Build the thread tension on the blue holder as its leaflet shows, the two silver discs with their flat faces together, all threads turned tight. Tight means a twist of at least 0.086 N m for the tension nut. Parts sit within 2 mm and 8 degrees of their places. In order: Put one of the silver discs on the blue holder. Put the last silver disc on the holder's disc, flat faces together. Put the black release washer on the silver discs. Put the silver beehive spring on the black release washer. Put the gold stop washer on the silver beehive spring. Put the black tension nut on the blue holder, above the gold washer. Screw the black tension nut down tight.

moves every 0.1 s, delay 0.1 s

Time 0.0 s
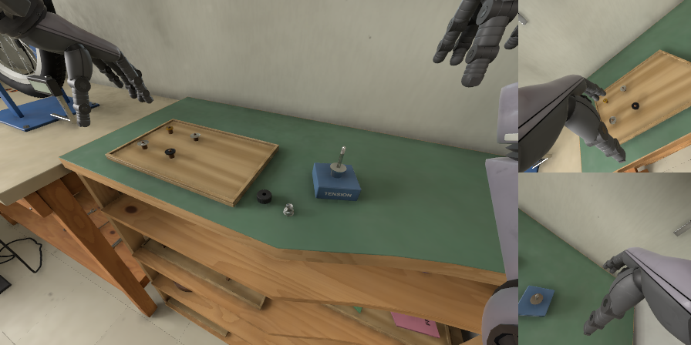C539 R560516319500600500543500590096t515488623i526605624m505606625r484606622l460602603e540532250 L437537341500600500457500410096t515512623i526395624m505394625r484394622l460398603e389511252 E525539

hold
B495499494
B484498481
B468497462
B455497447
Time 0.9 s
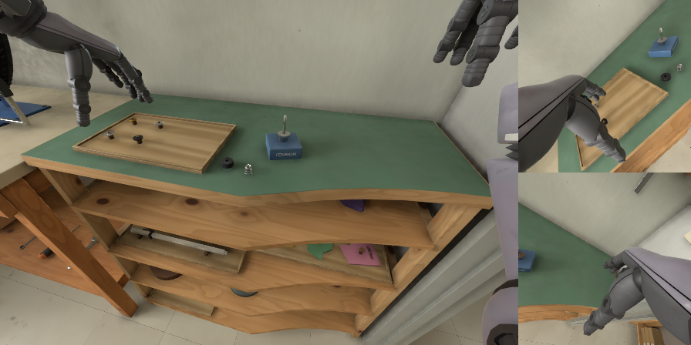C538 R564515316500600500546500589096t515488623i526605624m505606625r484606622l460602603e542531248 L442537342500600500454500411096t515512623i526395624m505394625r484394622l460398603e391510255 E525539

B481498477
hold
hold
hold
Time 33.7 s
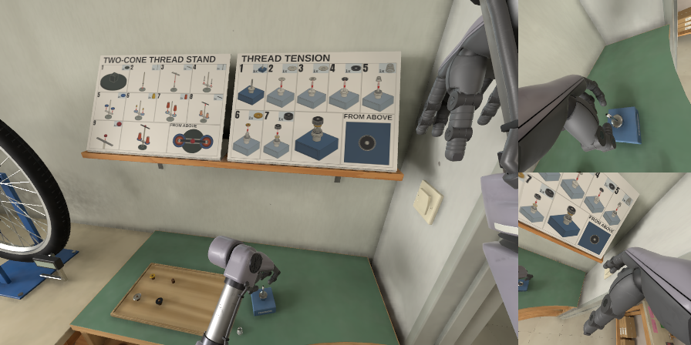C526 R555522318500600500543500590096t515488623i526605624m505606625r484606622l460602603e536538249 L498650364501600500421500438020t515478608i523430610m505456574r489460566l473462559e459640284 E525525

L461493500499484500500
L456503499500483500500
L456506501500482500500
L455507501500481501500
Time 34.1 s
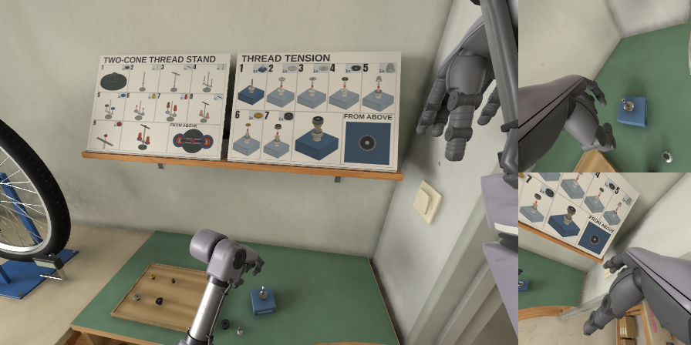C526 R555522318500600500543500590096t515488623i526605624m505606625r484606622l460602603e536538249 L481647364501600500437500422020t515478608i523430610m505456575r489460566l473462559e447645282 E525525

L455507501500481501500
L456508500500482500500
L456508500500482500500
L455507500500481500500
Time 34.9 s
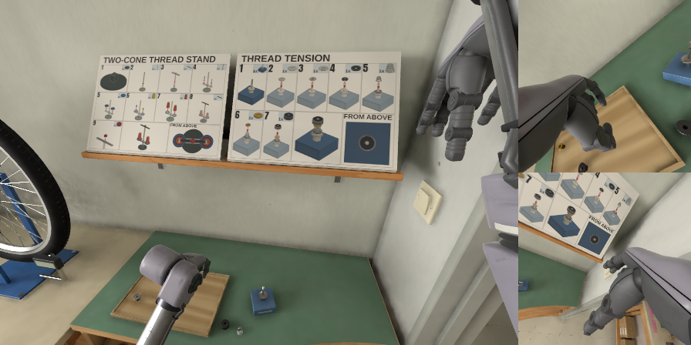C526 R555522318500600500543500590096t515488623i526605624m505606625r484606622l460602603e536538249 L443653364501600500488500401020t515478608i523430610m505456575r489460566l473462559e417651276 E525525

L456507500500482501500
L455507500500482501500
L456507501500482500500
L456507501500481500500
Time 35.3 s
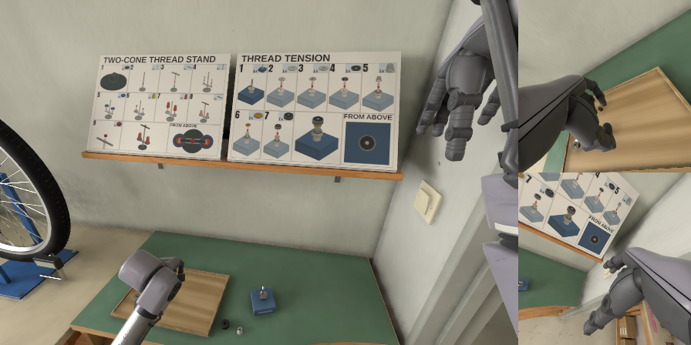C526 R555522318500600500543500590096t515488623i526605624m505606625r484606622l460602603e536538249 L424656364500600500515500401020t515478608i523430610m505456575r489460566l473462559e402648273 E525525

L455508501500482500500
L454511500500483500500
L457513500500485501500
L463513500500488501500
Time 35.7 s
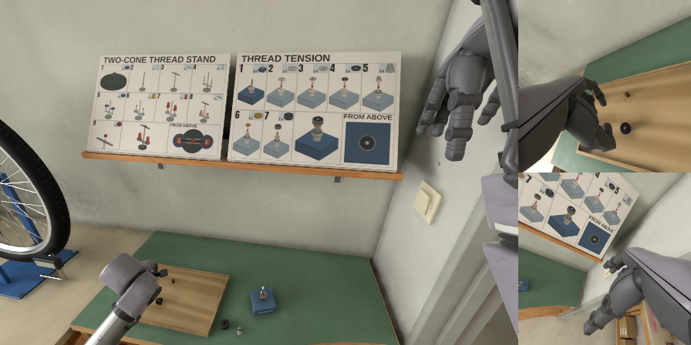C526 R555522318500600500543500590096t515488623i526605624m505606625r484606622l460602603e536538249 L405660365501600500540500408020t515478608i523430610m505456575r489460566l473462559e388642269 E525525

L473510500500492500500
L482507500500495500500
L490504500
L496502500
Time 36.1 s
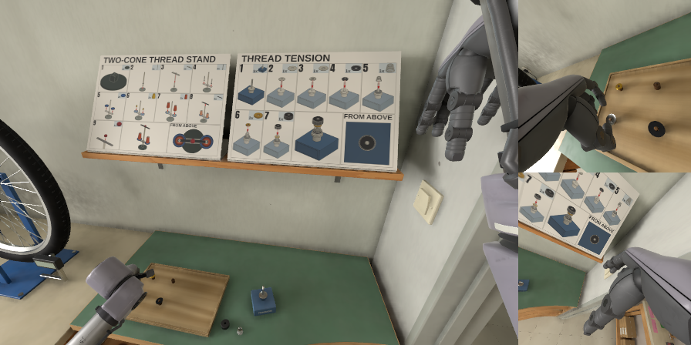C526 R555522318500600500543500590096t515488623i526605624m505606625r484606622l460602603e536538249 L394664365500600500550500413020t515478608i523430610m505456575r489460566l473462559e383639267 E525525

hold
hold
hold
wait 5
L501507500
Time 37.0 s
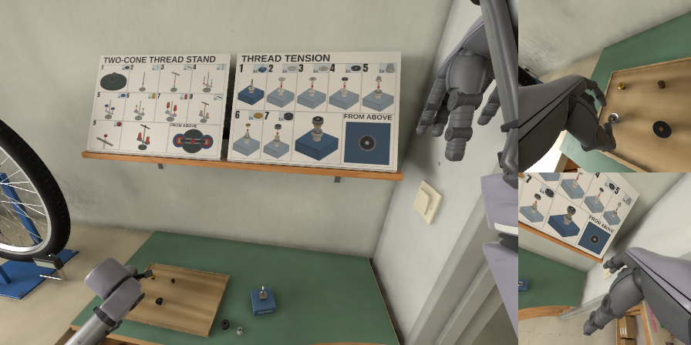C526 R555522318500600500543500590096t515488623i526605624m505606625r484606622l460602603e536538249 L394664365500600500550500413020t515478608i523430610m505456575r489460566l473462559e382639267 E525525

L501514500
L501516500
L501512500
L500506500
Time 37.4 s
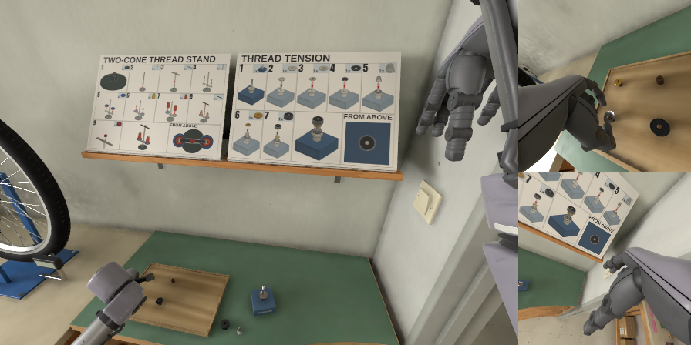C526 R555522318500600500543500590096t515488623i526605624m505606625r484606622l460602603e536538249 L394669365500600500550500413020t515478608i523430610m505456575r489460566l473462559e385642266 E525525

hold
hold
hold
Lt500497500i500504500
Lt500493500i499507500
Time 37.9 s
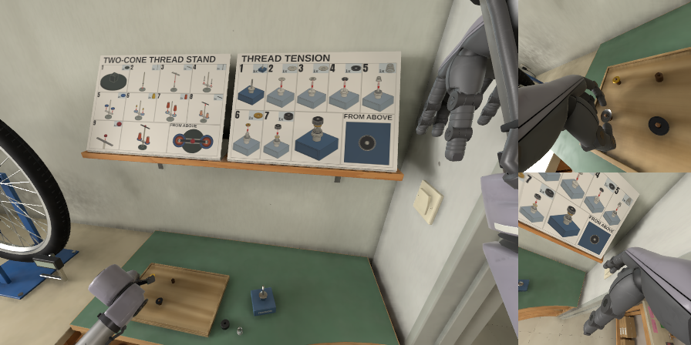C526 R555522318500600500543500590096t515488623i526605624m505606625r484606622l460602603e536538249 L394670365500600500550500413019t515477608i523431610m505456575r489460566l473462559e385642266 E525525

Lt500490500i499510500
Lt500491500i499505500
Lt500496500i500503499
Lt501503499i500502498m500500499r500500499
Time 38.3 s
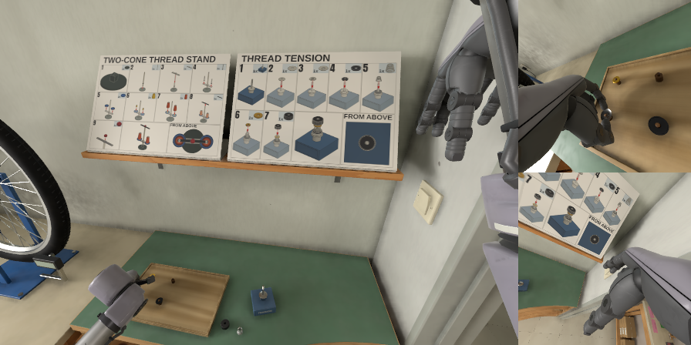C526 R555522318500600500543500590096t515488623i526605624m505606625r484606622l460602603e536538249 L394670365500600500550500413008t515470609i522438610m505456575r489460566l473462559e385642266 E525525

Lt501503498i500504497m500500497r500500497l500500497
hold
Lt500498499i499505499m500500497r500500497
Li500503500m500500497r500500497l500500498
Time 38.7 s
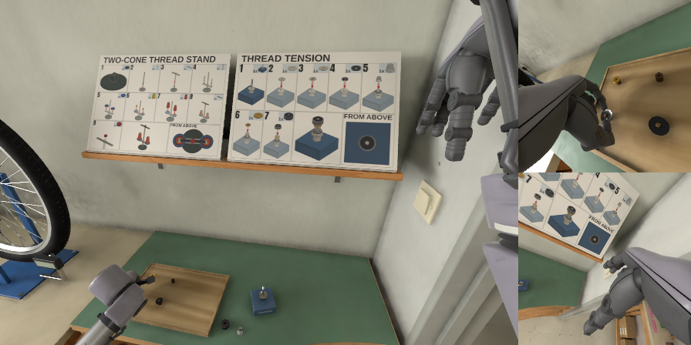C526 R555522318500600500543500590096t515488623i526605624m505606625r484606622l460602603e536538249 L394670365500600500550500413010t516473607i522441608m505456572r489460563l473462557e385642266 E525525

Lt500498500i500502500m500500497l500500498
Lm500500497r500499498l500499498
hold
L500500500
L500498500
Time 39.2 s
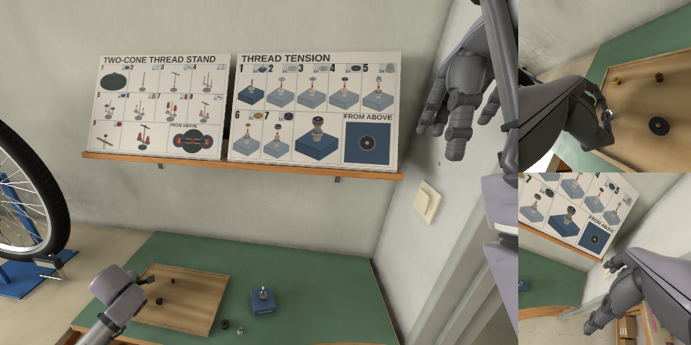C526 R555522318500600500543500590096t515488623i526605624m505606625r484606622l460602603e536538249 L394670365500600500550500413009t516472608i522441609m505456568r489459560l473462554e385642266 E525525

L500492500
L500483500
L505476500500501500500
L514475500500505500500
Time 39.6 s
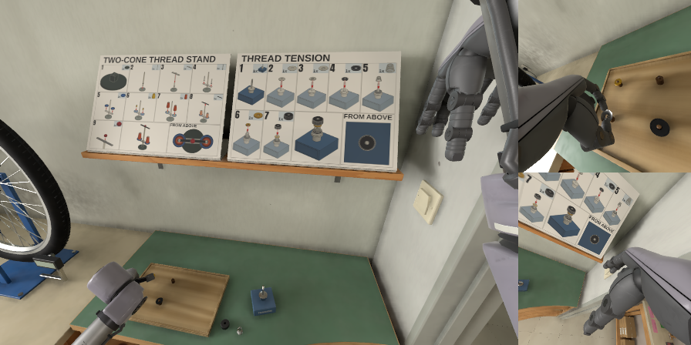C526 R555522318500600500543500590096t515488623i526605624m505606625r484606622l460602603e536538249 L394665365500600500549500413009t516472608i522441609m505456568r488459560l473461554e383640267 E525525

L525479500500510500500
L534487500500515500500
L541492500500517500500
L543494499499517500500
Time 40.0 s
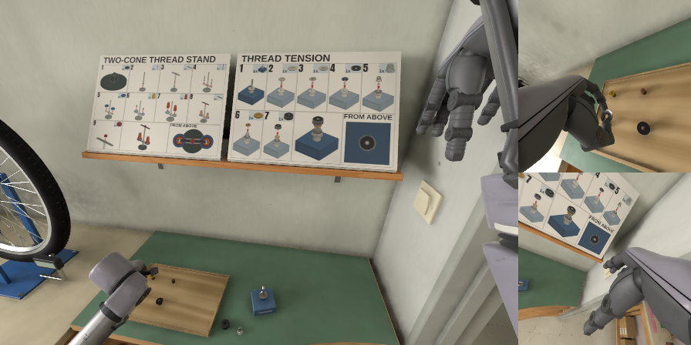C526 R555522318500600500543500590096t515488623i526605624m505606625r484606622l460602603e536538249 L406658365500600500534500406009t516472608i522441609m505456568r488459560l473461554e390642270 E525525

L543493499499518500500
L543493500500518499500
L542493500500518499500
L543494500500518500500
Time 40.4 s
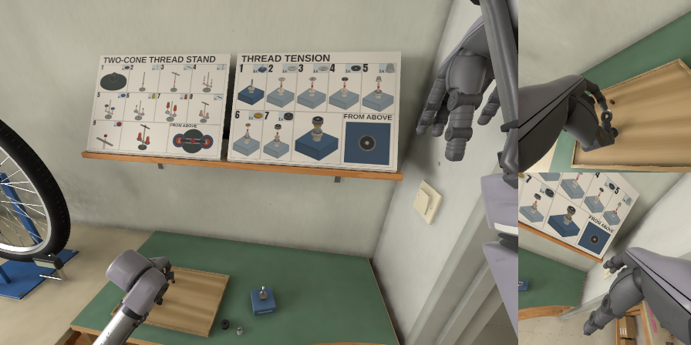C526 R555522318500600500543500590096t515488623i526605624m505606625r484606622l460602603e536538249 L424655364500600500509500400009t516472608i522441609m505456568r488459560l473461554e403648274 E525525

L542494500500517500500
L542494499500517499500
L542493499500517499500
L543493500500518500500
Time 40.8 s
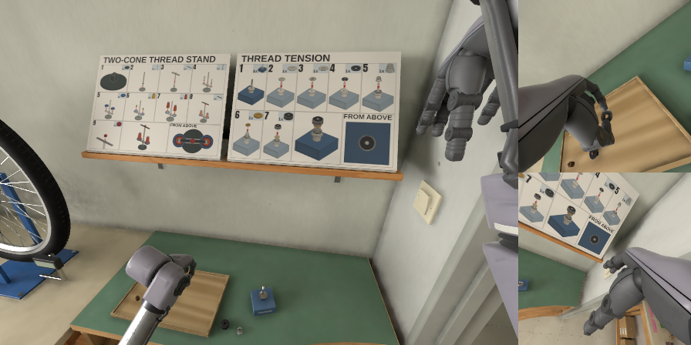C526 R555522318500600500543500590096t515488623i526605624m505606625r484606622l460602603e536538249 L442652364500600500483500401009t516472608i522441609m505456568r488459560l473461554e418650277 E525525

L543493500500518500500
L543493499500518500500
L542493499500517500500
L543493499500518499500
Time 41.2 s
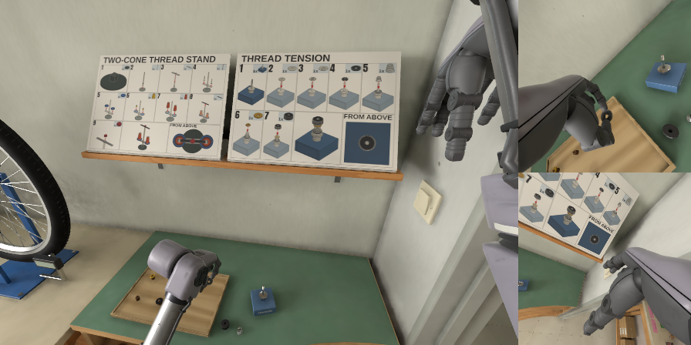C526 R555522318500600500543500590096t515488623i526605624m505606625r484606622l460602603e536538249 L461649364500600500458500409009t516472608i522441609m505456568r488459560l473461554e434648281 E525525

L542494500500518499500
L542494500500517500500
L543495500500516500500
L544497499500516500500
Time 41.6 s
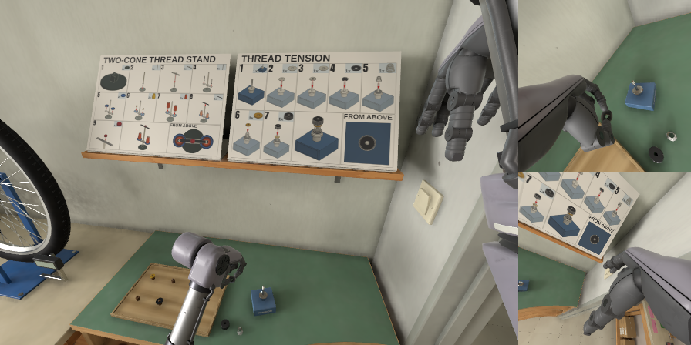C526 R555522318500600500543500590096t515488623i526605624m505606625r484606622l460602603e536538249 L479647364500600500436500423009t516472608i522441609m505456568r488459560l473461554e449644283 E525525

L540500499500514500500
L535502500500511500500
L527503500500508500500
L517503500500505499500
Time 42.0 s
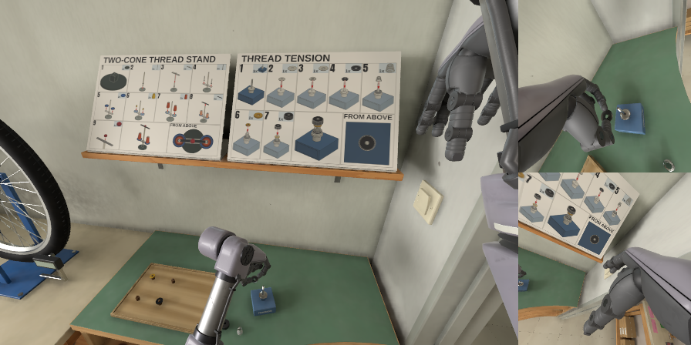C526 R555522318500600500543500590096t515488623i526605624m505606625r484606622l460602603e536538249 L495647364499600499423499437009t516472608i522441609m505456568r488459560l473461554e459639284 E525525

L509502499
hold
L501500500
hold
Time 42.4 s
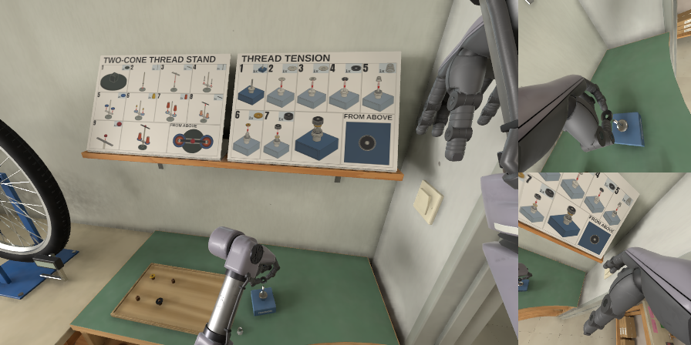C526 R555522318500600500543500590096t515488623i526605624m505606625r484606622l460602603e536538249 L499647364500600499421500439009t516472608i522441609m505456568r488459560l473461554e461639284 E525525

hold
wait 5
L500507500
L500513499500500501500
L500514499
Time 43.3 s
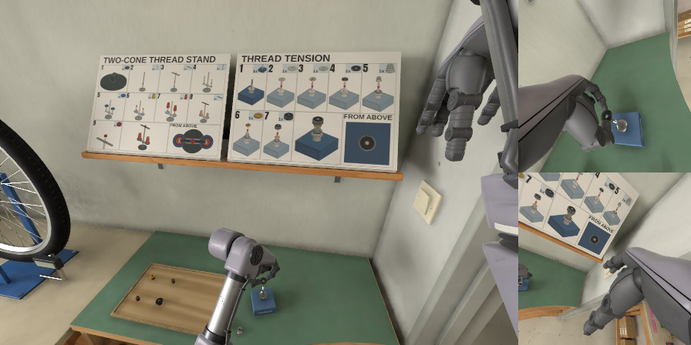C526 R555522318500600500543500590096t515488623i526605624m505606625r484606622l460602603e536538249 L499650364500600499421499439009t516472608i522441609m505456568r488459560l473461554e460640283 E525525

L500511500
L499509500
L499508500499500500500
L500510499
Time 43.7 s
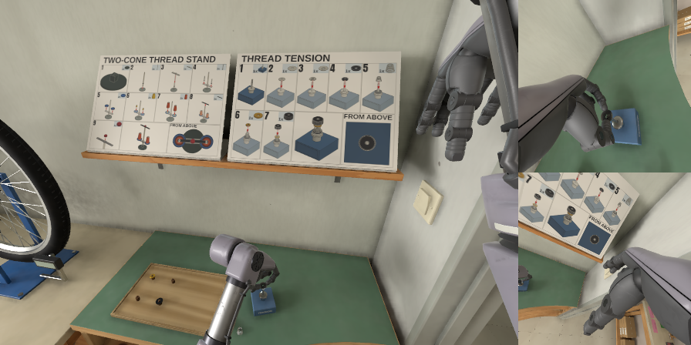C526 R555522318500600500543500590096t515488623i526605624m505606625r484606622l460602603e536538249 L498654364500600499421499439009t515472608i522441609m505456568r488459560l473461554e460641282 E525525

L500513500
L500516499
L500516500
L500514500
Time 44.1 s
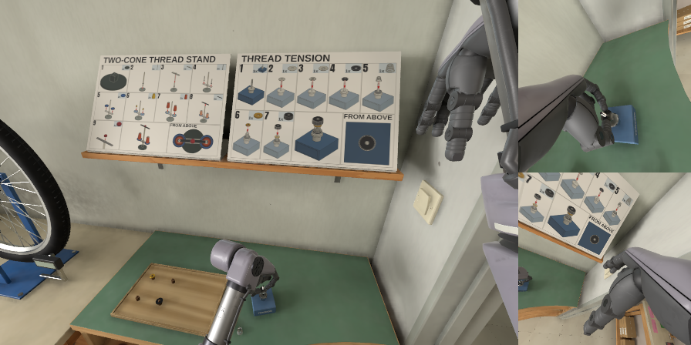C526 R555522318500600500543500590096t515488623i526605624m505606625r484606622l460602603e536538249 L498660364499600498421499439009t515472608i522440609m505456568r488459560l473461554e459643280 E525525

L500511500
L500505500
L500502500
hold
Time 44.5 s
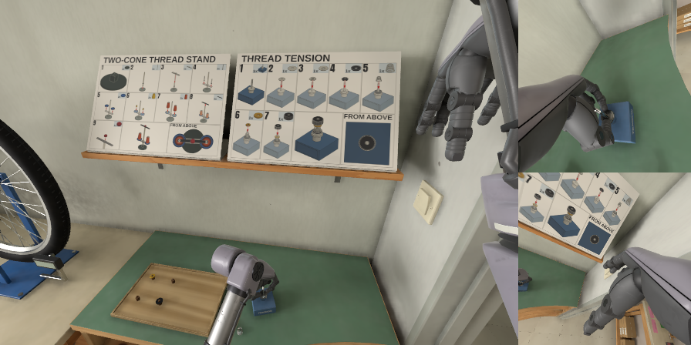C526 R555522318500600500543500590096t515488623i526605624m505606625r484606622l460602603e536538249 L498663364500600498421499439009t516472608i522440609m505456568r488459560l473461554e459644280 E525525

hold
hold
Lt500499500i500501500
Lt500501500i500499500
hold
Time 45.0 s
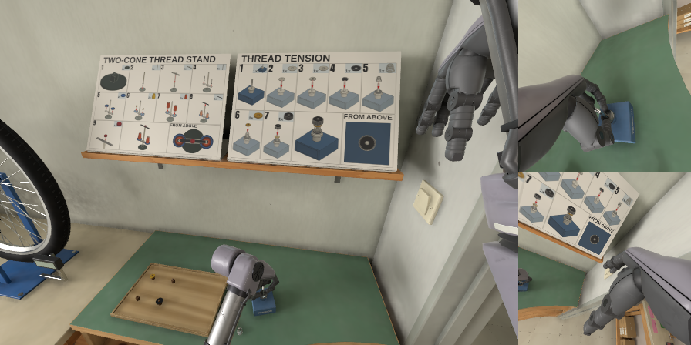C526 R555522318500600500543500590096t515488623i526605624m505606625r484606622l460602603e536538249 L498663364500600498421499439009t515472608i522440609m505456568r488459560l473461554e459644280 E525525

Lt500501500i500498500
Lt500504500i501494500m500500503r500501503l500501502
Lt500506500i501491500m500500505r500501504l500501504
Lt500504500m500500505r500501505
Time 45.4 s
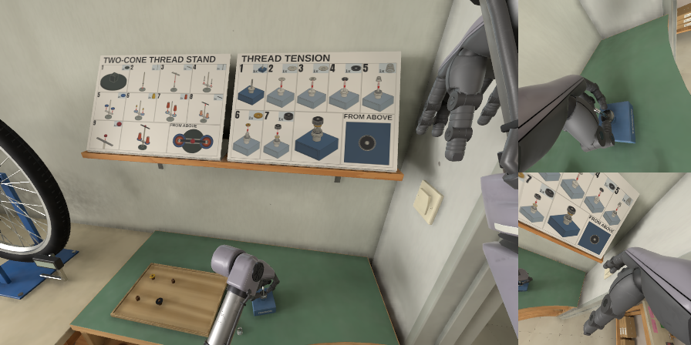C526 R555522318500600500543500590096t515488623i526605624m505606625r484606622l460602603e536538249 L498663364500600498421499439016t515476608i523435609m505456570r489460562l473462556e459644280 E525525

Lt500501500l500500503
Lm500500502
hold
Lr500500501
L500498500
L500488500
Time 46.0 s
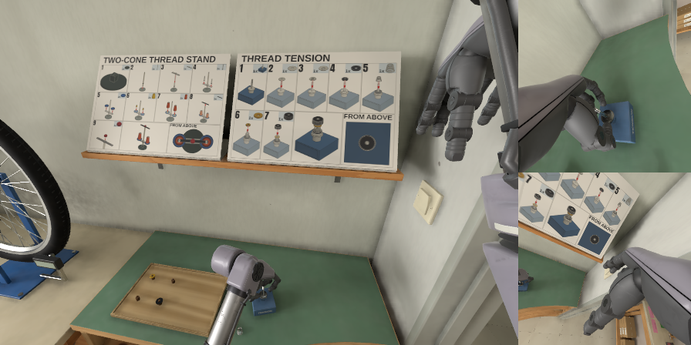C526 R555522318500600500543500590096t515488623i526605624m505606625r484606622l460602603e536538249 L498663364500600498421499439019t515477608i523430609m505456574r489460566l473462559e459644280 E525525

L500476500
L499464500
L495461500500499500500
L480473500500493500500
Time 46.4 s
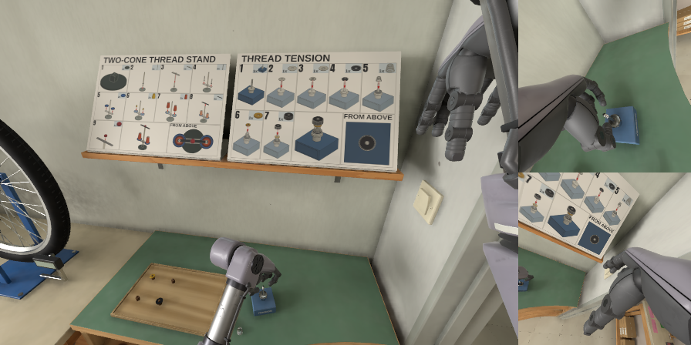C526 R555522318500600500543500590096t515488623i526605624m505606625r484606622l460602603e536538249 L498652364500600499421499439019t515477608i523430609m505456574r489460566l473462559e460640283 E525525

L462489499500487500500
L450502498500484500500
L448508499500482500500
L448510500500482500500
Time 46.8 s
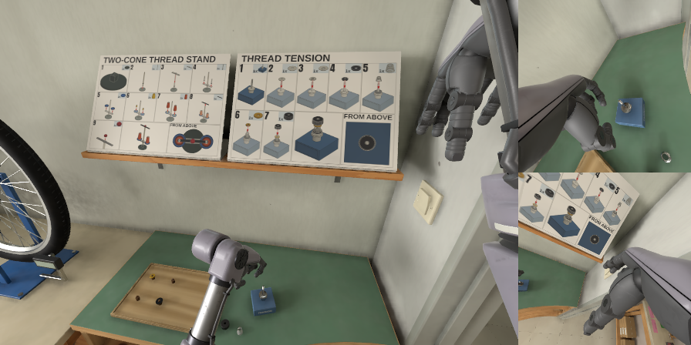C526 R555522318500600500543500590096t515488623i526605624m505606625r484606622l460602603e536538249 L482648363500600499434500425019t515477608i523430609m505456574r489460566l473462559e447646282 E525525

L447511499500482501500
L446511499500482501500
L447511499500482500500
L448510499500482500500
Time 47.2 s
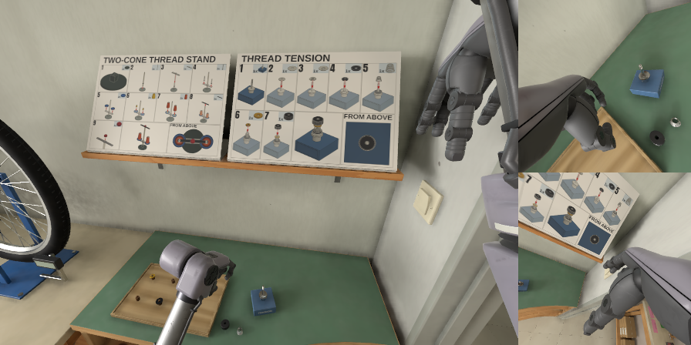C526 R555522318500600500543500590096t515488623i526605624m505606625r484606622l460602603e536538249 L460653363500600499456499410019t515477608i523430609m505456574r489460566l473462559e427651278 E525525

L449510499500482500500
L448510499500482500500
L447511499500482500500
L450512499500484501500
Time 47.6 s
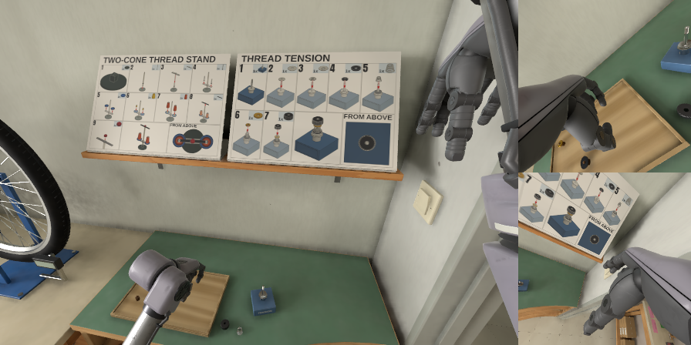C526 R555522318500600500543500590096t515488623i526605624m505606625r484606622l460602603e536538249 L437657362501600499482500402019t515477608i523430609m505456574r489460566l473462559e405649272 E525525

L454514499500486501500
L461513499500489500500
L468512500501492500500
L478509500501495500500
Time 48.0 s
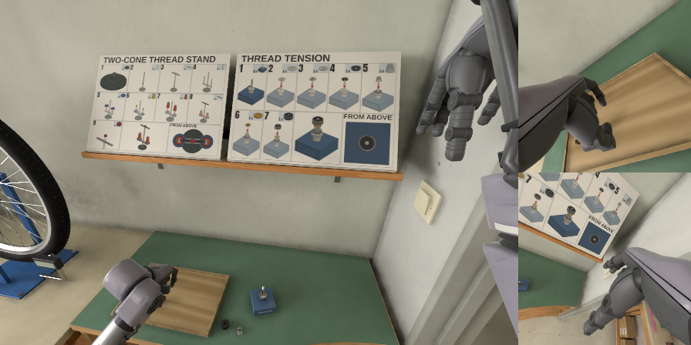C526 R555522318500600500543500590096t515488623i526605624m505606625r484606622l460602603e536538249 L419662362500600500501500400019t515477608i523430609m505456574r489460566l473462559e388644267 E525525

L487506500500497500500
L494502500
hold
hold
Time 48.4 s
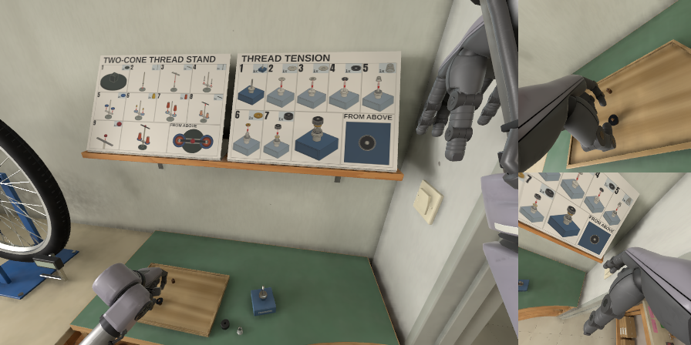C526 R555522318500600500543500590096t515488623i526605624m505606625r484606622l460602603e536538249 L414664362500600500504500400019t515477608i523430609m505456574r489460566l473462559e384642265 E525525

hold
hold
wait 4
L500508500
L500514499
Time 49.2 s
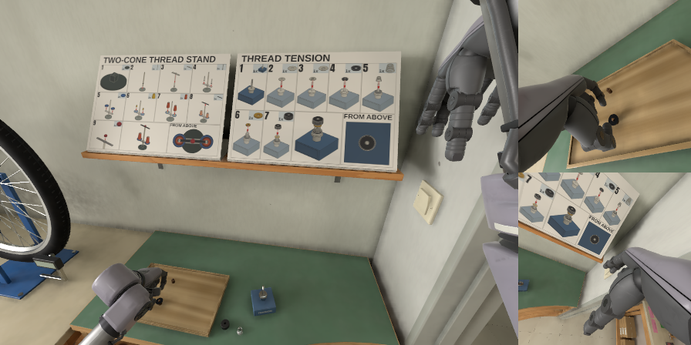C526 R555522318500600500543500590096t515488623i526605624m505606625r484606622l460602603e536538249 L414665362500600500504500400019t515477608i523430609m505456574r489460566l473462559e385643265 E525525

L501516499
L500511500
L500505500
L500502500
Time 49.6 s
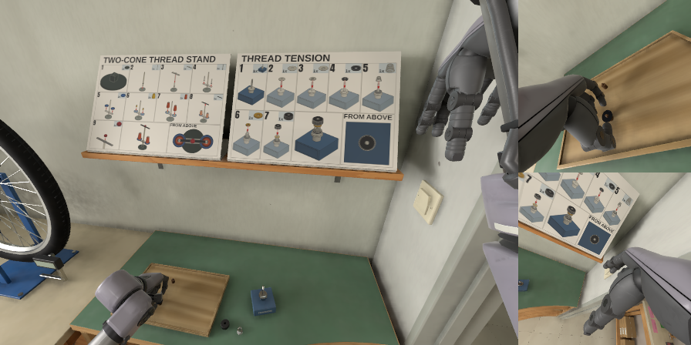C526 R555522318500600500543500590096t515488623i526605624m505606625r484606622l460602603e536538249 L414670362500600500504500400019t515477608i523430609m505456574r489460566l473462559e386645263 E525525

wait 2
Lt500498500i500501500
Lt500495500i500505500
Lt500492500i499508500
Lt500490500i499510500
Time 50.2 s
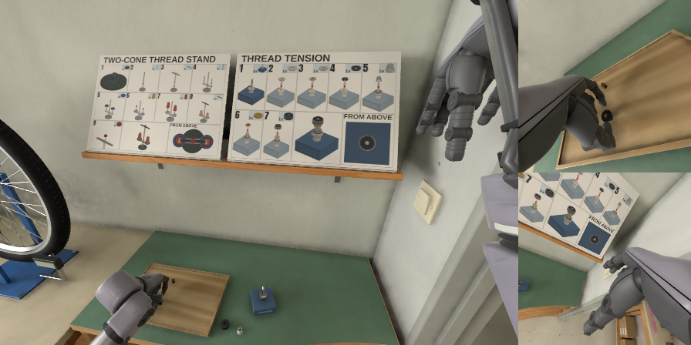C526 R555522318500600500543500590096t515488623i526605624m505606625r484606622l460602603e536538249 L414670362500600500504500400015t515474608i523433609m505456574r489460566l473462559e386645263 E525525

Lt500492500i500504500
Lt500506500i499504500
Lt501504499i500502499r500500499
Lt501502498i500504498m500500497r500500497l500500498
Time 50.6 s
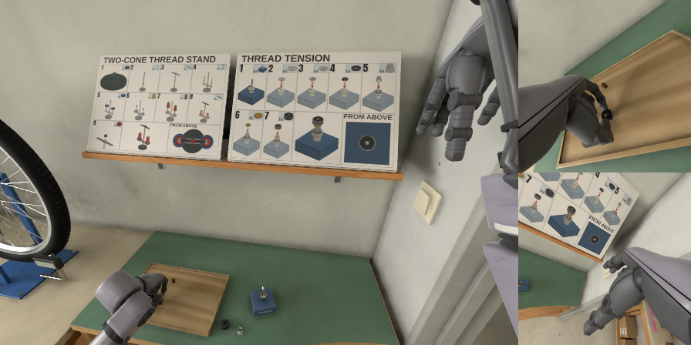C526 R555522318500600500543500590096t515488623i526605624m505606625r484606622l460602603e536538249 L414670362500600500504500400008t515471609i522440609m505456574r489460566l473462559e386645263 E525525

Lt501497499i500503499
Lt500496499i500503499m500500497r500500497l500500497
Lm500500497r500500497
Lt500498500i500502500m500500497l500500498
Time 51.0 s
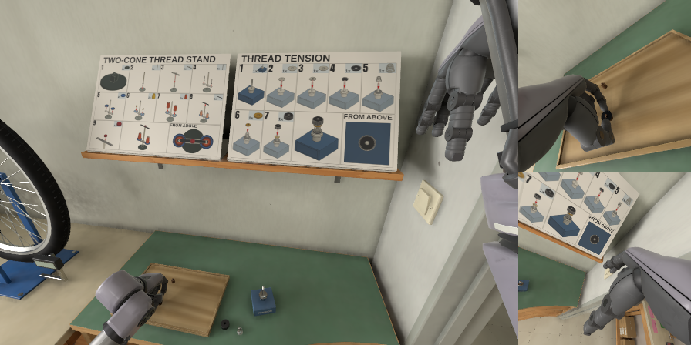C526 R555522318500600500543500590096t515488623i526605624m505606625r484606622l460602603e536538249 L414670362500600500504500400008t516471608i522441609m505456571r489460563l473462556e386645263 E525525

Lm500500497r500499498l500499498
L500500500
L500499500r500499499
L500494500i500502499
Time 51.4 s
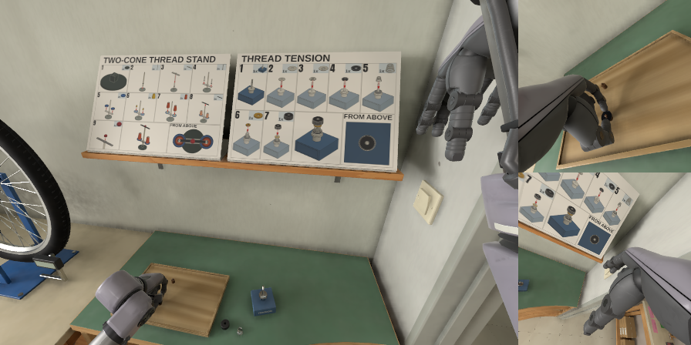C526 R555522318500600500543500590096t515488623i526605624m505606625r484606622l460602603e536538249 L414670362500600500504500400008t516471608i522442609m505456568r489459560l473461554e386645263 E525525

L500485500t501497499i500504499
L504476500500501500500
L514473501500505500500m500500501
L528477501500510500500
